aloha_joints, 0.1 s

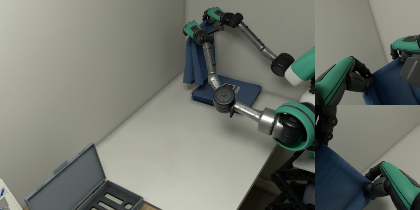R joints 100 0 -22 50 -7 -58 14, 832 -154 416, 67 -24 -71, 74 7 67, 0, tips 11 43 122, 22 57 125, 4 60 127, -13 52 122, -28 53 109. L joints 110 17 -62 58 59 -37 36, 789 1 416, 54 -51 -67, -74 8 -66, 0, tips 20 -44 123, 21 -59 127, 4 -55 125, -12 -50 119, -28 -51 109. Torso joints 154. Base. Camera -439 1414 1255, 60 -56 -57, -70 -72 -4
[1.916, 0.304, -1.078, 1.004, 1.035, -0.647, 0.635, 0.00, 0.020, -0.044, 0.123, 0.021, -0.059, 0.127, 0.004, -0.055, 0.125, -0.012, -0.050, 0.119, -0.028, -0.051, 0.109, 1.751, 0.003, -0.377, 0.865, -0.119, -1.008, 0.238, 0.00, 0.011, 0.043, 0.122, 0.022, 0.057, 0.125, 0.004, 0.060, 0.127, -0.013, 0.052, 0.122, -0.028, 0.053, 0.109, 0.154, 0.000, 0.000, 0.000]

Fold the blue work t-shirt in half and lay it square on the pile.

[1.915, 0.305, -1.077, 1.005, 1.037, -0.646, 0.633, 0.00, 0.021, -0.076, 0.104, 0.019, -0.034, 0.115, 0.005, -0.045, 0.120, -0.012, -0.050, 0.119, -0.028, -0.051, 0.109, 1.751, 0.003, -0.377, 0.865, -0.122, -1.009, 0.239, 0.00, 0.020, 0.075, 0.104, 0.020, 0.037, 0.116, 0.005, 0.046, 0.120, -0.013, 0.052, 0.121, -0.028, 0.054, 0.109, 0.154, 0.000, 0.000, -0.001]
